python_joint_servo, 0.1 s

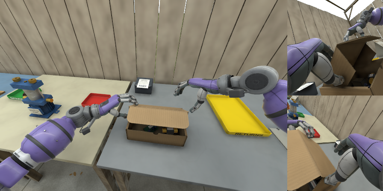R joints 88 49 -50 103 84 -55 4, 561 -97 981, 3 36 -93, 72 64 27, 74, tips 15 2 124, 21 91 125, 4 91 125, -13 91 122. L joints 51 43 -27 88 142 -43 -82, 553 122 910, 30 -79 -53, -39 41 -83, 53, tips 16 -14 125, 21 -82 126, 4 -82 125, -12 -83 122. Torso joints 389. Base. Head 8 37. Camera 185 13 1281, 79 12 -61, 15 -99 0
right.servo_j([1.533, 0.862, -0.877, 1.800, 1.470, -0.958, 0.064])
right.gripper.move(0.074)
right.move_thumb(0.015, 0.002, 0.124)
right.move_index(0.021, 0.091, 0.125)
right.move_middle(0.004, 0.091, 0.125)
right.move_ring(-0.013, 0.091, 0.122)
left.servo_j([0.893, 0.748, -0.474, 1.540, 2.476, -0.753, -1.434])
left.gripper.move(0.053)
left.move_thumb(0.016, -0.014, 0.125)
left.move_index(0.021, -0.082, 0.126)
left.move_middle(0.004, -0.082, 0.125)
left.move_ring(-0.012, -0.083, 0.122)
torso.move(0.389)
base.move(0.000, 0.000, 0.000)
head.move(0.147, 0.654)

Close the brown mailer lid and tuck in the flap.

right.servo_j([1.640, 0.805, -0.948, 1.858, 1.299, -1.104, 0.368])
right.gripper.move(0.075)
right.move_thumb(0.015, 0.001, 0.124)
right.move_index(0.021, 0.092, 0.125)
right.move_middle(0.004, 0.092, 0.125)
right.move_ring(-0.013, 0.092, 0.121)
left.servo_j([0.783, 0.561, -0.260, 1.428, 2.483, -0.919, -1.579])
left.move_thumb(0.016, -0.013, 0.125)
left.move_index(0.020, -0.080, 0.126)
